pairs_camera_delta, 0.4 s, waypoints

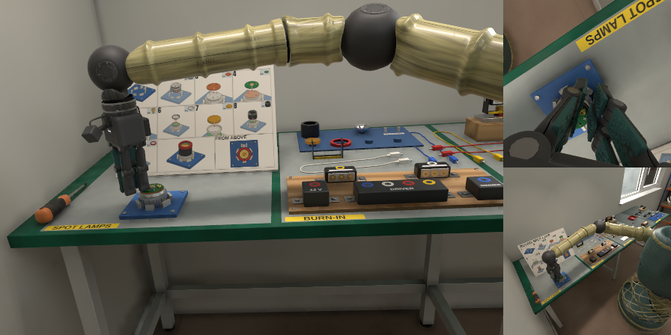R -244 32 820, 7 93 35, -63 -23 74, 13. Base. Camera 367, -7 -93 -35

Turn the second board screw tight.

position x=-6 y=-4 z=+13 rotation rx=+3.0 ry=+39.5 rz=+14.9 grip=-7 | base forward=+0 left=+0 turn_left=+0.0
